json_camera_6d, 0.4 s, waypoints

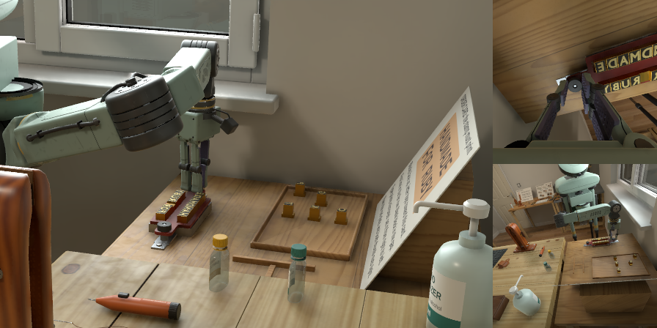R -98 33 1632, -4 95 31, -52 25 -82, 24. Base. Camera 585, 4 -95 -31
{"arm": {"position": [-0.098, 0.033, 1.632], "rotation": [0.856, 0.193, -0.480, -0.516, 0.247, -0.820], "gripper": 0.024}, "base": [0.000, 0.000, 0.000]}

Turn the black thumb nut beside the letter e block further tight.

{"arm": {"position": [-0.098, 0.033, 1.632], "rotation": [0.690, 0.250, -0.679, -0.723, 0.189, -0.665], "gripper": 0.015}, "base": [0.000, 0.000, 0.000]}
